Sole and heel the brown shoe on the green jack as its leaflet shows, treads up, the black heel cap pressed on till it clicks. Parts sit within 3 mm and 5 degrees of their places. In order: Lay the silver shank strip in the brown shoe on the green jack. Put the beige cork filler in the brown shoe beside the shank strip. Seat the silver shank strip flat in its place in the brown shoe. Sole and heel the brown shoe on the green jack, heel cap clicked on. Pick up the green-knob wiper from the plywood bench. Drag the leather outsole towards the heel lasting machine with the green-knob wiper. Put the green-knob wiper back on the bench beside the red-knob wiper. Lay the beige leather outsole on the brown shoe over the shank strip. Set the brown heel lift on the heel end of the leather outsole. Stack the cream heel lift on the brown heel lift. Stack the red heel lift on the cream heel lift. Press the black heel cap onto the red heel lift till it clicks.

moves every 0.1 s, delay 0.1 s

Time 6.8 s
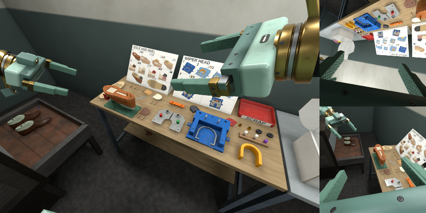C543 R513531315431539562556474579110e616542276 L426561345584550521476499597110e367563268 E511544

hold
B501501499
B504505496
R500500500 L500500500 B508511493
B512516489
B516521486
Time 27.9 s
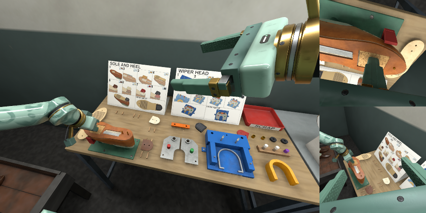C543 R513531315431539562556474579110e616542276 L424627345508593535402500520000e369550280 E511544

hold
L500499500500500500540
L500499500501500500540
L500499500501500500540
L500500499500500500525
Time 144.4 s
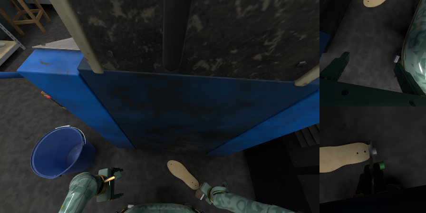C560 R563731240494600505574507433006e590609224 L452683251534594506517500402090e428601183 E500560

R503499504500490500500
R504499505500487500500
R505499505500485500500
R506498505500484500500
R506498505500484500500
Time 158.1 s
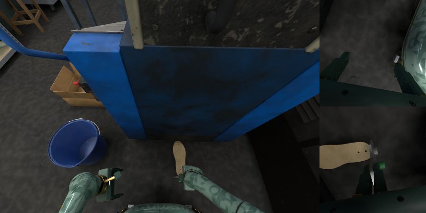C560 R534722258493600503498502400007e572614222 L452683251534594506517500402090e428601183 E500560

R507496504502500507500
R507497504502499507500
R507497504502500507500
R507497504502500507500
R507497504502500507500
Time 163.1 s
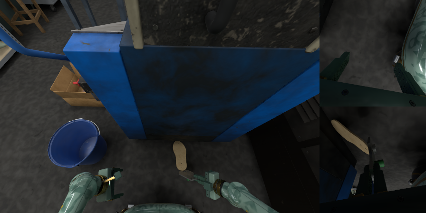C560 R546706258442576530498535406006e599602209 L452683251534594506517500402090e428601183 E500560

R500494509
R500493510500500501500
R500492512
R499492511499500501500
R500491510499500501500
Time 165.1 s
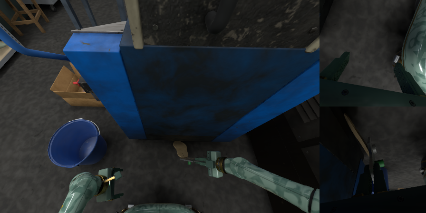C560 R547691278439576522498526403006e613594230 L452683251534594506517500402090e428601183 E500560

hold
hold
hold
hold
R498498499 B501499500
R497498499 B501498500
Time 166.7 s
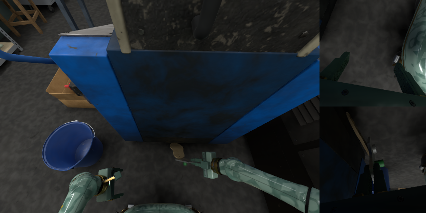C560 R540690276439576522498526403006e611595230 L452683251533594506517500402090e428601182 E500560

R487497493 B507488500
R486497492 B507487500
R485497491 B507486500
R486498492 B508486500
R485498492 B508486500
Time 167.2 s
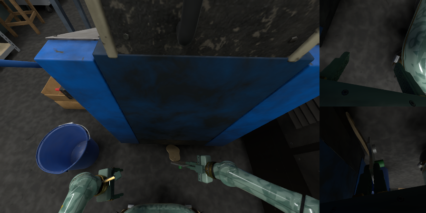C560 R533690272439577522498526403006e608598225 L452683251534594506517500402090e428601183 E500560

R485498492 B508486500
R485497492 B508486500
R485498491 B508485500
R485498491 B508485500
R486497492 B508486500
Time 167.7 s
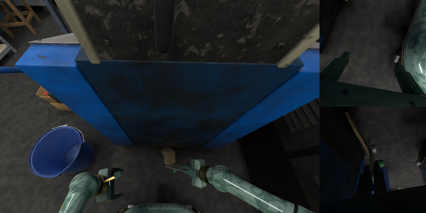C560 R525690267439576522498526403006e603602219 L452683251534594506517500402090e428601183 E500560

R486498492 B508486500
R486498492 B508486500
R487498492 B508487500
R487498492 B507488500
R488498493 B506488500
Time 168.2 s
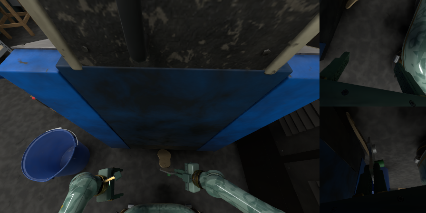C560 R518690263439576522498526403006e597605214 L452683251533594506517500402090e428601183 E500560

R489498494 B506489500
R489498494 B506489500
R490498494 B506490500
R492498495 B505491500
R492498495 B504492500
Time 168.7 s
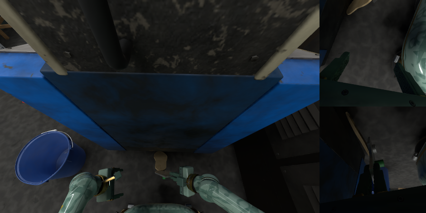C560 R512690260439576522498526403006e592606210 L452683251533594506517500402090e428601183 E500560

R493498495 B504493500
R494498497 B504494500
R495498498 B503496500
R497498498 B502497500
R498498498 B501497500
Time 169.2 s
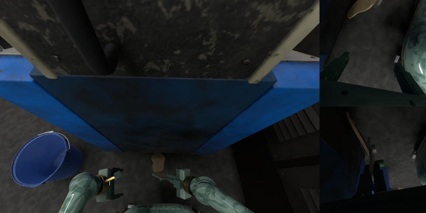C560 R508690258439576522498526403006e589607208 L452683251533594506517500402090e428601183 E500560

hold
hold
hold
R500499502 L503501502501501499497
R500498504500499502500 L506503505503502497489
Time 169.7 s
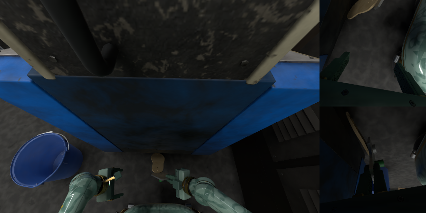C560 R508690257439576522498526403006e588607207 L452683251534594506517500402090e428601183 E500560

R500496507500499504500 L510505509506504495500
R501496508500499505500 L514506512509505492492
R500496508499499504500 L516507514510506491500
R501496508499499504500 L517508515510507491491
R501496508499499504500 L517508515510507490500
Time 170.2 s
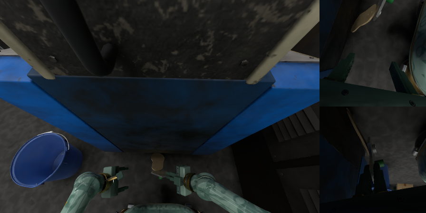C560 R508689261435573520498524403006e592607214 L458687256544589514510511401071e425603186 E500560

R501496508500499504500 L517507515510506490491e497507514
R500495508499499504500 L517507515510506490500e500507515
R502496508499500504500 L518507514510506490491
R502497508499500504500 L517507514510506491500
R501497508499499504500 L515507514510506492494
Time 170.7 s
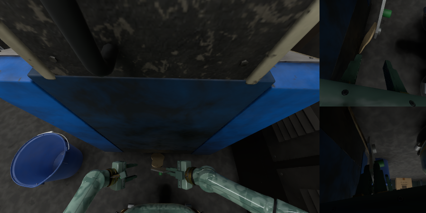C560 R508688265430569517498522403006e596606224 L468692265561575523502528404044e423607195 E500560

R501497507500499504500 L514507513508505493500
R502497505500500503500 L511508511506503495497
R501497503 L509508508503502497500
L507507506
L504505504
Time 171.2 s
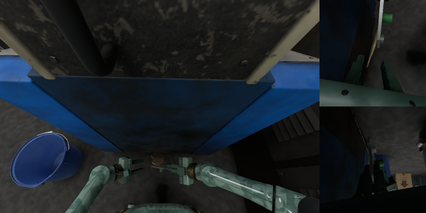C560 R509687269426566515498521402006e598605233 L475696272571565527498541409035e426612205 E500560

L502503502
L501501501
hold
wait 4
R499497499
hold
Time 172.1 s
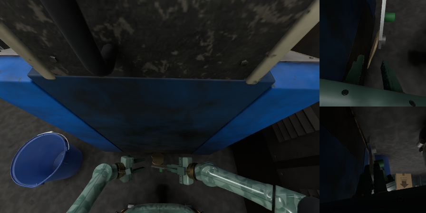C560 R509688269426566515498521402006e598605233 L476698273571565527498541409035e428612207 E500560

hold
hold
L501502501500500500497
L503505502500501500496
L505508503
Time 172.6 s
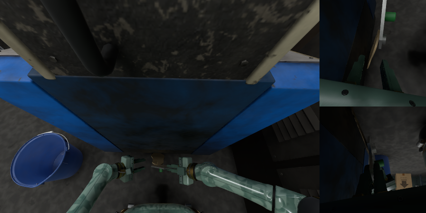C560 R509687268426566516498521402006e598605233 L477699273571565527498541409031e428612208 E500560

L506511504500502500500
L506512505500502499500
L507511505500502499497
R500497499 L507510504
L507509503
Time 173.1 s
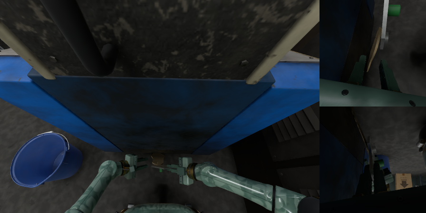C560 R509687268426566515498521402006e598605233 L480705275573564525495540409028e432614216 E500560

L508507502
L507506503
L508506503
L508505503
L507506502
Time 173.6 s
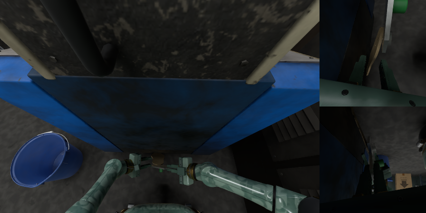C560 R509687268426566515498521402006e598605232 L485709277573564524495540409028e436615222 E500560

L507505502
L507505502
L506504502
L505503502
L504504501
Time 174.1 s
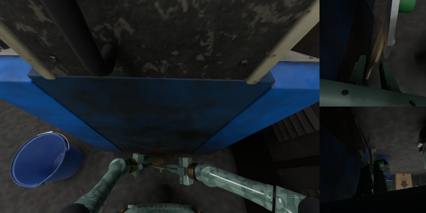C560 R509687268426566515498521402006e598605232 L489712278573564524495540409028e440615228 E500560

L504504502
L504503501
L504502501
L503502501
hold
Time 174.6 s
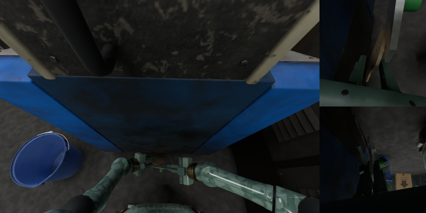C560 R509687268426566515498521402006e598605232 L491714279573564524495540408028e443615233 E500560

hold
hold
hold
L500500500500500500472
hold
hold
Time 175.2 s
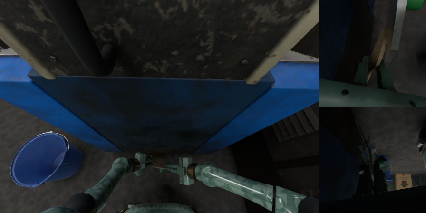C560 R509687268426566515498521402006e598605232 L491715279573564524495540408005e443615234 E500560

hold
hold
hold
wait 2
R500497499
R501496499
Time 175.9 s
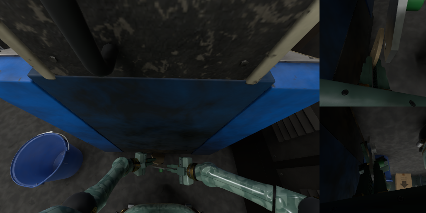C560 R509687268426566516498521402006e598605232 L491715279573564523495539408005e443615234 E500560

R502495498
R503495497
R505494496
R506493495
R507491496
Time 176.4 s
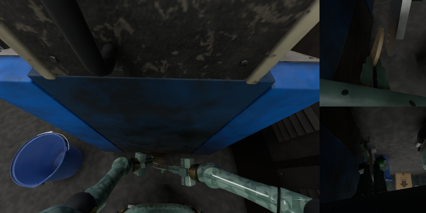C560 R511686267426566516498521402006e600603231 L491715279573564523495539408005e443615234 E500560

R509490497
R511488497
R513486497
R514484497 L500498500
R514484497 L500497500
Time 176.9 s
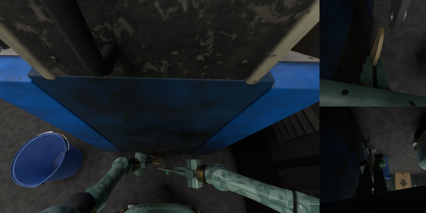C560 R517680265426566516498521402006e607599229 L491715279573564523495539408005e443615234 E500560

R513485498500500499500 L500496498
R513486499500500497500 L500495498
R512487498499501495500 L500495497
R511489499499501493500 L500494496
R511491499500501490500 L500493495
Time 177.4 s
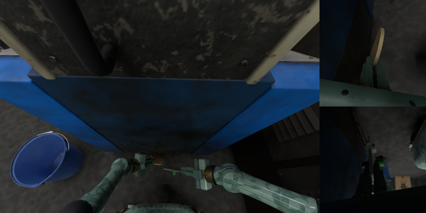C560 R525674264432572515499520402006e613594224 L491713278573564524495540408005e442615230 E500560

R511491499500502488500 L501493495
R501499500500500500500 L500501501500500500500
L499504503
hold
hold
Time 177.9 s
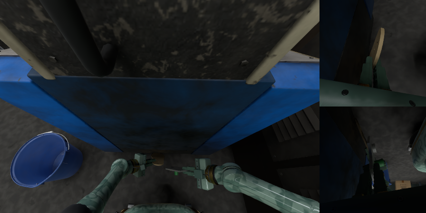C560 R527673265435574515500519402006e614593222 L491712277573564524495540408005e442615227 E500560

hold
E497499
E481493
E454484
E422472
E392460
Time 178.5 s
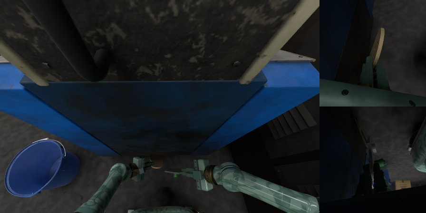C558 R524674266434574510507519402006e614594230 L488713276571564529502540408005e442616223 E496559

E369451
E353445
E348444
E353445
E368451
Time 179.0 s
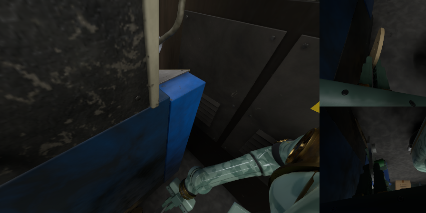C544 R500678273443574465568519429006e592597303 L465716257535564568560540431005e465619187 E456544

E392460
E424472
hold
hold
hold
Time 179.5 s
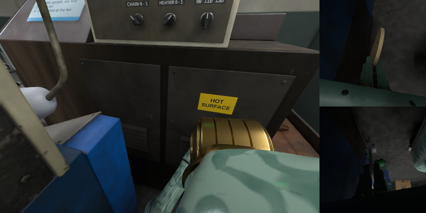C532 R479681266470574440595519476006e541601341 L458720235494564576588540473005e495623175 E424532

hold
hold
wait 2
L501498500
L501497500
L502496499
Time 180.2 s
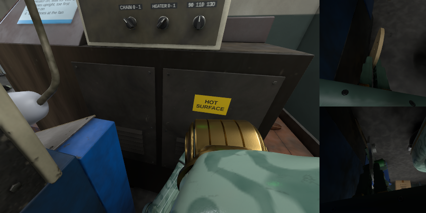C531 R478681266471574440596519478006e539601341 L458720234493564576588540475005e496623175 E423532

L503495499
L504493499
L505491499
L506489498
L506487498
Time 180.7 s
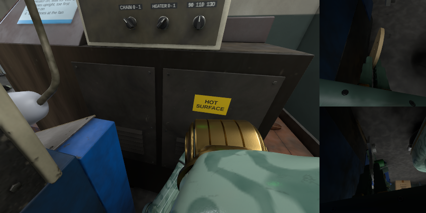C531 R478681266471574440596519478006e539601341 L460717234493565576588540475005e501623172 E423532

L505486497
L505484497
L505483497
L505483496
L505483496
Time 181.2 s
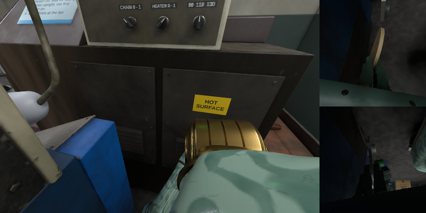C531 R478681266471574440596519478006e539601341 L462709232492565576588540475005e510621165 E423532

L504483495501499499500
L502483494500498497500
L500483494500497496500
L498483493500497496500
L497483492500496495500
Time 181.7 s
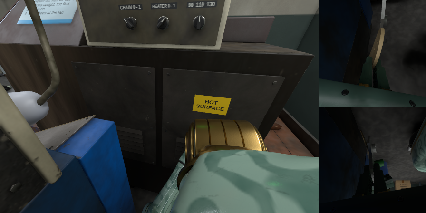C531 R478681266471574440596519478006e539601341 L464700229493565576590536477005e517619158 E423532

L497483491499495494500
L497482491500495494500
L497482491500496495500
L497483492500496495500e505497494
L497485493499496495500
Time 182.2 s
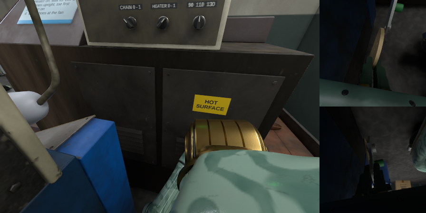C531 R478681266471574440596519478006e539601341 L462690224493566574595527485005e519617152 E423532

L498487494499496496500
L498491495500498497500
L499494497501499498500
hold
hold
